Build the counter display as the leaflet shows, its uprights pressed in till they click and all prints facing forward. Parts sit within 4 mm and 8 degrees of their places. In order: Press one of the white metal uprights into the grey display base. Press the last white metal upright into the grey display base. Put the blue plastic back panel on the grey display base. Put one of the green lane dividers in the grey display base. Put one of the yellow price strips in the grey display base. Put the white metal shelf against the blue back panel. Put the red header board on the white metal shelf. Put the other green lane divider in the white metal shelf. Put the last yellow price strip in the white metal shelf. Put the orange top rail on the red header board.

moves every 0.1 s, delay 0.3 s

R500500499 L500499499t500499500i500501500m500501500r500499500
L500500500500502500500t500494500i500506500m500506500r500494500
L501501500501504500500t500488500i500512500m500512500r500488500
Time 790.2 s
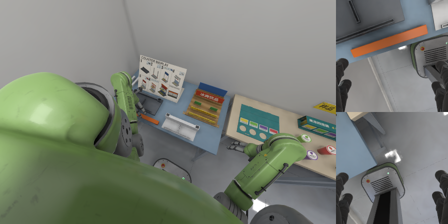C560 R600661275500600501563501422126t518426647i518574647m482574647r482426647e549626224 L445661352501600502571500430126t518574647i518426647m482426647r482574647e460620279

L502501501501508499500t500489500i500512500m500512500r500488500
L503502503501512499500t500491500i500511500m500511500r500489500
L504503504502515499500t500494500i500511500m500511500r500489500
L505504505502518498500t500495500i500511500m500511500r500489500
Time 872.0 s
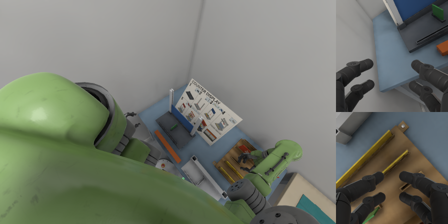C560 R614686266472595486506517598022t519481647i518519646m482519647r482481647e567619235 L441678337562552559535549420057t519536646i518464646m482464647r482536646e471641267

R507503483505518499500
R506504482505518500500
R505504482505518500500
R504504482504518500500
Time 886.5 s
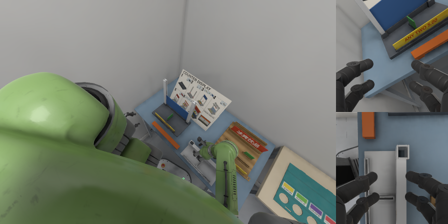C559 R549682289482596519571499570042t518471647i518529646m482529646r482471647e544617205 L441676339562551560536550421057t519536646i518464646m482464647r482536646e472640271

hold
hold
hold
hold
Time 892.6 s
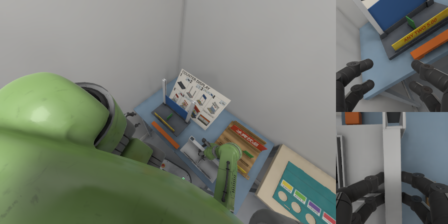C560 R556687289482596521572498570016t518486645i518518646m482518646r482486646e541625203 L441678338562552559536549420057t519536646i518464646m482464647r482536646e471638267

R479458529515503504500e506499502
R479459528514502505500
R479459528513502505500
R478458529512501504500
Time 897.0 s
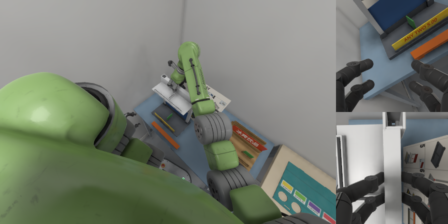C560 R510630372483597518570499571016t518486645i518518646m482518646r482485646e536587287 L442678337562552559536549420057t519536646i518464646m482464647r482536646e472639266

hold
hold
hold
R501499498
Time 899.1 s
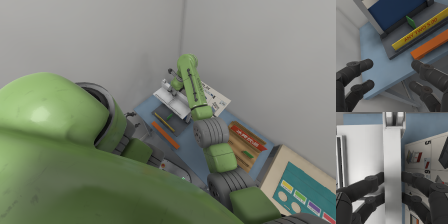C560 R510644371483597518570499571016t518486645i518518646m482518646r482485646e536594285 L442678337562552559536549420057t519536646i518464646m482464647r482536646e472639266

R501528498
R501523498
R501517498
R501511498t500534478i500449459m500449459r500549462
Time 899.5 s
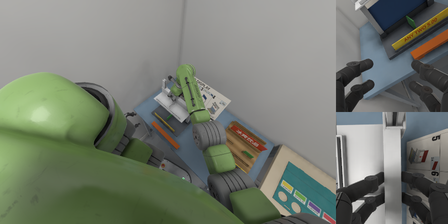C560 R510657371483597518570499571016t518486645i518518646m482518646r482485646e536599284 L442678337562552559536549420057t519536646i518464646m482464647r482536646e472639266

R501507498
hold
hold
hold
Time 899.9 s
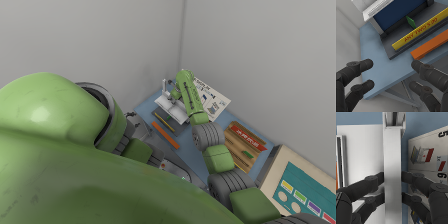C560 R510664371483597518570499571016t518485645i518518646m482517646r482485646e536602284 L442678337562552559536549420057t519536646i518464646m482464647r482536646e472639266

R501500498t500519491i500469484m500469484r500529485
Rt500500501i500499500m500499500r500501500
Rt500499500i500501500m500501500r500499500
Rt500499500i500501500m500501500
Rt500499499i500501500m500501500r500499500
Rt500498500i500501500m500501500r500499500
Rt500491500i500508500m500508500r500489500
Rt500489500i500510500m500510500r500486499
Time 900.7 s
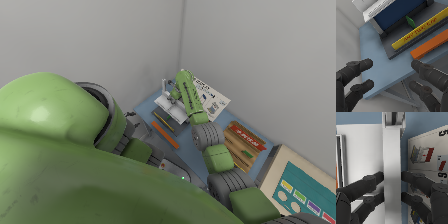C560 R510664371483597518570499571022t518483646i518520646m482520646r482483647e536603284 L442678337562552559536549420057t519536646i518464646m482464647r482536646e472639266

Rt500492500i500507500m500507500r500490500
Rr500496500
hold
hold
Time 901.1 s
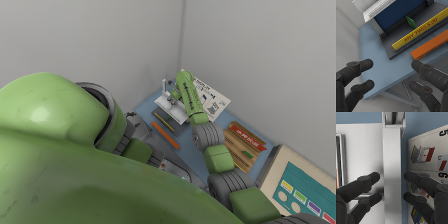C560 R510665371483597518570499571038t518473646i518528646m482527646r482472646e536603284 L441678337562552559536549420057t519536646i518464646m482464647r482536646e472639266

R500495499e499501501
R500489498e499499501
R501480498e500495501
R501472499
R507466499
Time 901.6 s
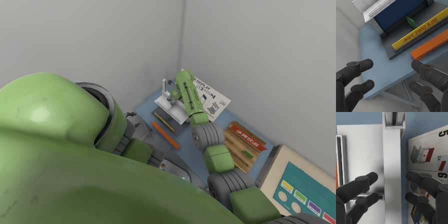C560 R510663371484597518570499571041t518472646i518529646m482529646r482471646e536603284 L441678337562552559536549420057t519536646i518464646m482464647r482536646e472638266

R517461498501501500500
R530460497502501501500
R541463496504500502500
R548469494505500502500
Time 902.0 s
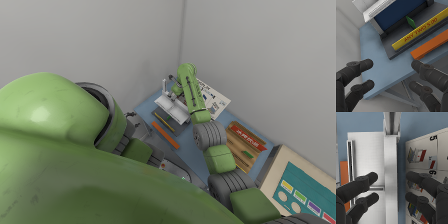C560 R512651371483597518570499571041t518472646i518529646m482529646r482471646e537600284 L442678337562552559536549420057t519536646i518464646m482464647r482536646e472639266

R552475491506501502500
R553481488508501503500
R554486485510501502500e524518477 Le500499500
R554492482511502502500
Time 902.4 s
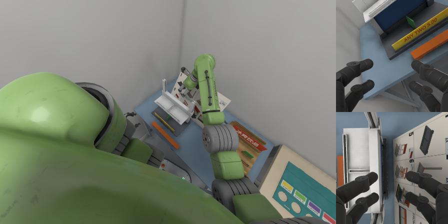C560 R530637370481595525571496570041t518472646i518529646m482529646r482471646e544597281 L442678337562552559536549420057t519536646i518464646m482464647r482536646e471639266

R554497479511503501500
R552502477512503500500
R551507474512503499500
R549511472512503499500
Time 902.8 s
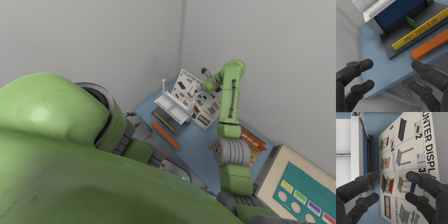C560 R552632364478589539573488567041t518472646i518529646m482529646r482471646e554604271 L441678337562552559536549420057t519536646i518464646m482464647r482536646e471638266

R547514471511504498500
R546517470509504497500
R545519469506504497500
R543520469504503497500
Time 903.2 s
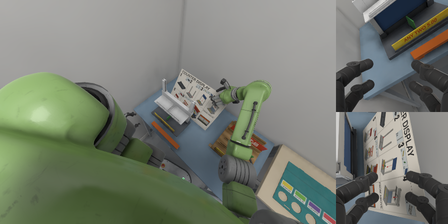C560 R574635354481581556576476561041t518472646i518529646m482529646r482471646e560614256 L441678337562552559536549420057t519536646i518464646m482464647r482536646e471638267

R542521470502503496500e502514483 Le500499500
R542523470498502496500
R542524470495501497500
R541524470492500499500
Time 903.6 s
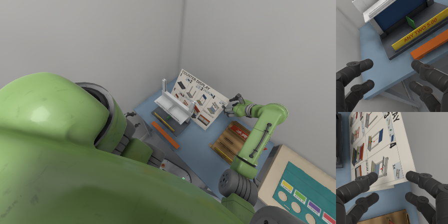C560 R593643342487576563577468554041t518472646i518529646m482529646r482471646e561621243 L441678338562552559535549420057t519536646i518464646m482464647r482536646e471638267

R541524471489499500500
R541525472487497501500
R541527473485496503500
R541529475484496505500
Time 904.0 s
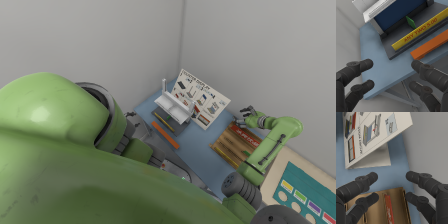C560 R611653329490582557577470556041t518472646i518529646m482529646r482471646e564623240 L441678338562552559536549420057t519536646i518464646m482464647r482536646e471638267

R540532476484495507500
R535535480487495507500
R526537485492497504500
R515537490496499502500
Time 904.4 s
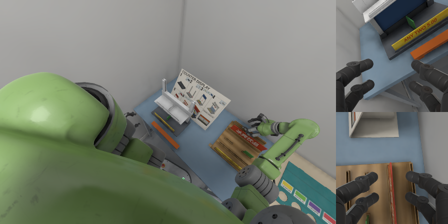C560 R628666318481591538574488566041t518472646i518529646m482529646r482471646e577619246 L441678337562552559536549420057t519536646i518464646m482464647r482536646e471638267

R505534495
R499528499
R498522500
R499513500
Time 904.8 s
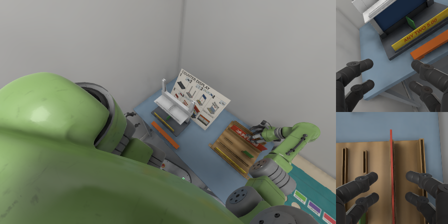C560 R637682312473592527572501570041t518472646i518529646m482529646r482471646e590615252 L441678337562552559535549420057t519536646i518464646m482464647r482536646e470638267

hold
R499501500
hold
hold
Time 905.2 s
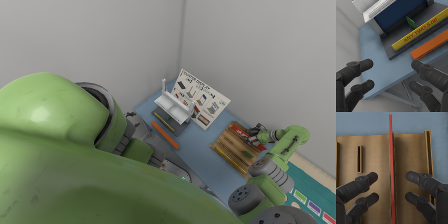C560 R638690312474593527572501570041t518472646i518529646m482529646r482471646e592618253 L441678337562552559536549420057t519536646i518464646m482464647r482536646e471638267

hold
hold
R498499500
hold
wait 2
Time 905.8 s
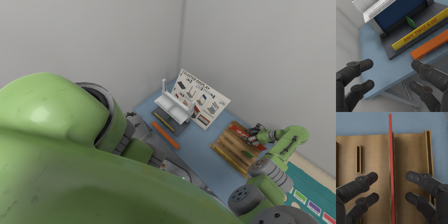C560 R637690312474593527572500570041t518472646i518529646m482529646r482471646e591618252 L441678337562552559535549420057t519536646i518464646m482464647r482536646e471638267

Rt500504500i500495500m500495500r500505500
hold
Rr500505500
Rt500504500i500495500m500495500r500505500
Ri500495500m500496500r500505500
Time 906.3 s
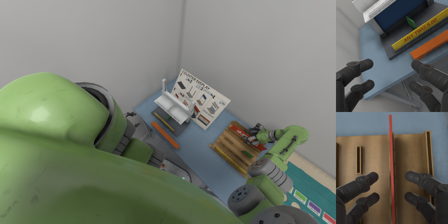C560 R637690312474593527572500570037t518474646i518527646m482527646r482473646e591618252 L441678337562552559535549420057t519536646i518464646m482464647r482536646e471638267

Rt500504500m500496500r500505500
Rt500504500i500495500m500496500r500505500
Ri500495500m500496500r500505500
Rt500504500m500496500r500505500
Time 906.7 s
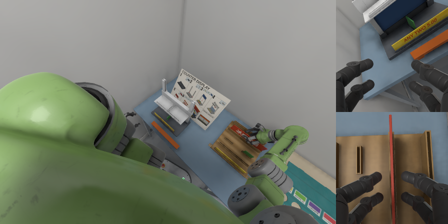C560 R637690312474593527572500570027t518478646i518521646m482521646r482479646e591618252 L441678337562552559535549420057t519536646i518464646m482464647r482536646e471638267

Ri500495500m500496500r500505500
Rt500504500i500495500m500496500r500505500
Rt500504500i500495500m500496500r500505500
Ri500495500m500496500r500505500
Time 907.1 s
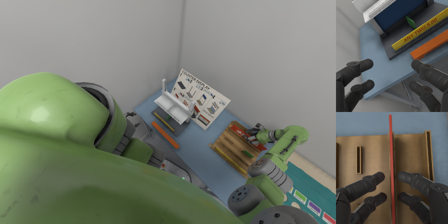C560 R637690312474593527572500570017t518483646i518516646m482517646r482484646e591618252 L441678337562552559535549420057t519536646i518464646m482464647r482536646e471638267

Rt500504500i500495500m500496500r500505500
Rt500504501i500495500m500495500r500505500
Ri500495500m500495500r500505500
Rt500504500i500499500m500495500r500500499
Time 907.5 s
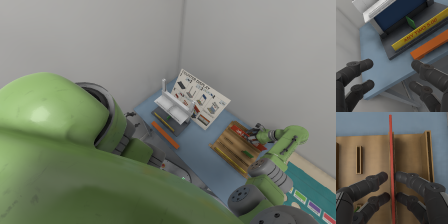C560 R637690312474593527572500570007t518487646i518510647m482512646r482490647e591618252 L441678337562552559535549420057t519536646i518464646m482464647r482536646e471638267

Rt500506500i500500499m500499500r500500499
Rt500506498i500490496m500492497r500510496
Rt500515491i500475486m500477487r500525487
Rt500523485i500462475m500464476r500536477
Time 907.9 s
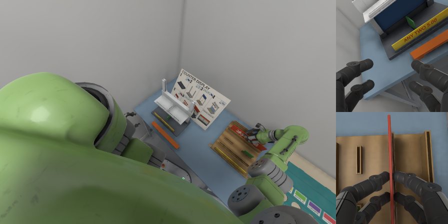C560 R637690313474593527572500569002t518491647i518508647m482509647r482491647e591618252 L441678337562552559535549420057t519536646i518464646m482464647r482536646e471638267

Rt500526483i500461472m500462473r500537474
R499496499t500525484i500462473m500463474
R499489499
R499481500
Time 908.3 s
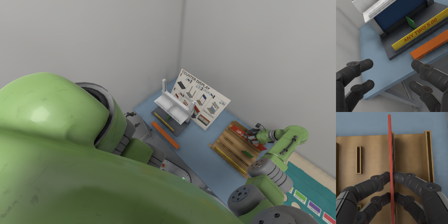C560 R637690312474593527572500569000t518493646i518507646m482507646r482494646e591618252 L441678337562552559535549420057t519536646i518464646m482464647r482536646e471638267

R499473500
R495465499e495495498
R489458499
R480455500501500499500
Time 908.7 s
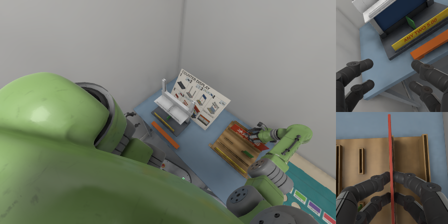C560 R637685313474593527572500569000t518493646i518507646m482507646r482494646e590617252 L441678337562552559535549420057t519536646i518464646m482464647r482536646e471638267

R472455502503499498500
R464458504504499498500
R460461507505499498500
R458464510507499498500
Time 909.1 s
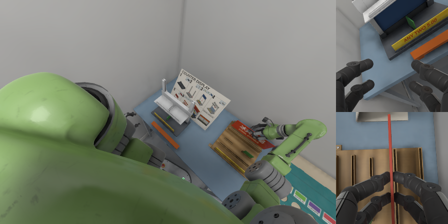C560 R631668313476593528572498569000t518493646i518507646m482507646r482494646e585615250 L441678337562552559535549420057t519536646i518464646m482464647r482536646e470638267

R457467513508499498500
R456469515509499498500e476503490
R456471517509499499500e478504490
R456473519509498500500e482503493 Le500500500
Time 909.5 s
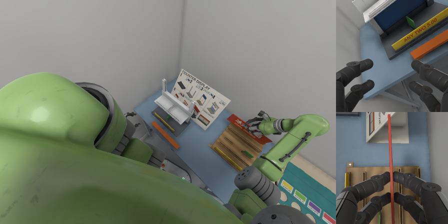C560 R615652316480591536571488569000t518493646i518507646m482507646r482494646e574614245 L441678337562552559536549420057t519536646i518464646m482464647r482536646e471638267

R457474522509498501500
R457476524509498501500
R457476525508498502500
R458477525507497503500
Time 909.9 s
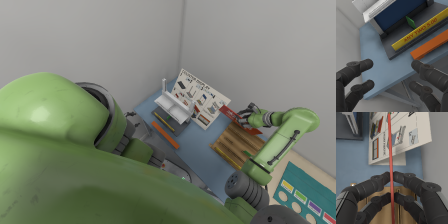C560 R597639325481586547570478568000t518493646i518507646m482507646r482494646e564615241 L441678337562552559535549420057t519536646i518464646m482464647r482536646e471638267

R459478527505497503500
R459479528503497503500
R458481529500498504500
R458481529497498504500
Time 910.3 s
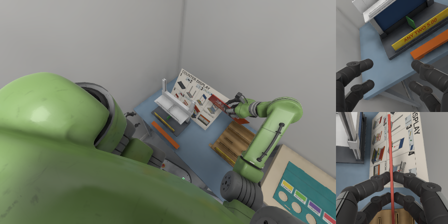C560 R579629336478581555568473568000t518493646i518507646m482507646r482494646e560614241 L441678337562552559536549420057t519536646i518464646m482464647r482536646e471638267

R457481528494499503500e496482532
R456482528491499502500e494479537
R456484527489500501500
R454485526488501500500
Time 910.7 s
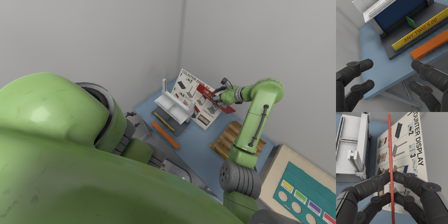C560 R561621348472581552567477570000t518493646i518507646m482507646r482494646e558609250 L441678337562552559536549420057t519536646i518464646m482464647r482536646e471638267

R453487524487502499500
R451487522487503498500
R450489520489503498500
R452492517492502498500t500524485i500463474r500537474
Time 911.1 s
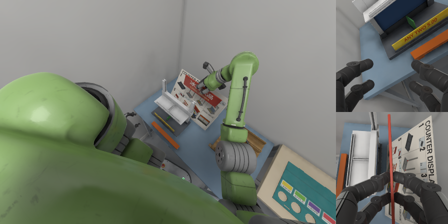C560 R542616360472588538568490573000t518493646i518507646m482507646r482494646e554599266 L441679337562552559535549420057t519536646i518464646m482464647r482536646e471638267

R457496513495501498500
R466498509
R477499505e488498508
R488499502e493501504
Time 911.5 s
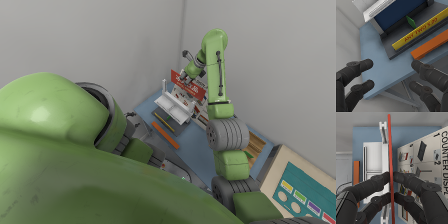C560 R521613368476594524570500571000t518493646i518507646m482507646r482494646e544584280 L441679337562552559536549420057t519536646i518464646m482464647r482536646e471638266

Re497501502
hold
hold
hold
